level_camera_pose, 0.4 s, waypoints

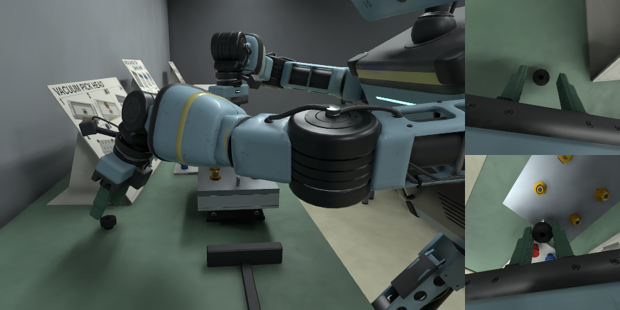R -8 172 798, 0 100 0, -54 0 -84, 29. L -239 261 560, -49 86 13, 25 0 97, 48. Base. Camera 309, 0 28 96, 100 0 0
R498543449500600500446500416029 L440565390451586513525500597048 B500500500

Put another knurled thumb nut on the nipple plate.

R498546450500600500446500416000 L440571390
